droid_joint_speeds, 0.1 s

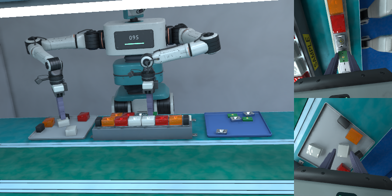R joints 92 81 -103 121 -95 80 -74, 358 -368 59, 0 0 -100, -91 -41 0, 56. L joints 90 28 -102 117 84 -79 -2, 352 74 49, 0 0 -100, -100 5 0, 33. Torso joints 297. Base. Camera 1877 176 659, -94 -7 -33, -5 100 -7

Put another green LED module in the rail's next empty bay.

[0.00, 0.00, 0.00, 0.00, 0.00, 0.00, 0.00, 0.56, -0.04, -0.01, -0.03, -0.02, -0.06, 0.03, 0.00, 0.99, 0.000, 0.000, 0.000, 0.00]
